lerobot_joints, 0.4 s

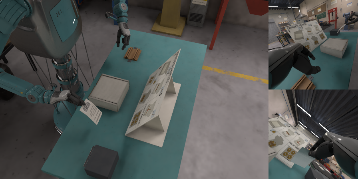R joints -40 27 18 113 14 15 21, 358 -401 172, 82 4 -58, 58 -3 82, 0, tips 15 42 124, 17 53 125, 6 45 63. L joints 76 48 -117 108 13 -7 94, 390 75 127, -16 -49 -86, -82 55 -16, 17, tips 15 -24 125, 16 -69 126, 6 -43 74. Torso joints 479. Base. Camera 766 -927 1057, -18 60 -78, 96 27 -1
{"right_j1.pos": -40.0, "right_j2.pos": 26.8, "right_j3.pos": 17.9, "right_j4.pos": 113.4, "right_j5.pos": 13.9, "right_j6.pos": 15.5, "right_j7.pos": 21.0, "right_grip.pos": 0, "right_thumb_x.pos": 15.3, "right_thumb_y.pos": 42.5, "right_thumb_z.pos": 123.7, "right_index_x.pos": 17.0, "right_index_y.pos": 53.1, "right_index_z.pos": 124.8, "right_middle_x.pos": 6.3, "right_middle_y.pos": 44.6, "right_middle_z.pos": 63.2, "left_j1.pos": 76.3, "left_j2.pos": 47.6, "left_j3.pos": -117.1, "left_j4.pos": 107.8, "left_j5.pos": 12.7, "left_j6.pos": -7.0, "left_j7.pos": 93.9, "left_grip.pos": 18, "left_thumb_x.pos": 15.3, "left_thumb_y.pos": -24.3, "left_thumb_z.pos": 124.8, "left_index_x.pos": 15.5, "left_index_y.pos": -69.2, "left_index_z.pos": 125.7, "left_middle_x.pos": 6.3, "left_middle_y.pos": -43.2, "left_middle_z.pos": 74.3, "t1.pos": 479.4, "forward.pos": 0.0, "left.pos": 0.0, "turn_left.pos": 0.0}

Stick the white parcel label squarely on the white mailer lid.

{"right_j1.pos": -35.3, "right_j2.pos": 12.8, "right_j3.pos": 8.5, "right_j4.pos": 120.9, "right_j5.pos": 7.0, "right_j6.pos": 7.1, "right_j7.pos": 11.2, "right_grip.pos": 0, "right_thumb_x.pos": 16.8, "right_thumb_y.pos": 51.4, "right_thumb_z.pos": 120.1, "right_index_x.pos": 18.2, "right_index_y.pos": 44.9, "right_index_z.pos": 121.6, "right_middle_x.pos": 6.3, "right_middle_y.pos": 44.7, "right_middle_z.pos": 63.1, "left_j1.pos": 75.5, "left_j2.pos": 39.8, "left_j3.pos": -115.1, "left_j4.pos": 104.4, "left_j5.pos": 15.0, "left_j6.pos": -10.8, "left_j7.pos": 94.7, "left_grip.pos": 17, "left_thumb_x.pos": 15.4, "left_thumb_y.pos": -24.5, "left_thumb_z.pos": 124.8, "left_index_x.pos": 15.4, "left_index_y.pos": -69.3, "left_index_z.pos": 125.7, "left_middle_x.pos": 6.3, "left_middle_y.pos": -43.0, "left_middle_z.pos": 74.3, "t1.pos": 479.4, "forward.pos": 0.0, "left.pos": 0.0, "turn_left.pos": 0.0}
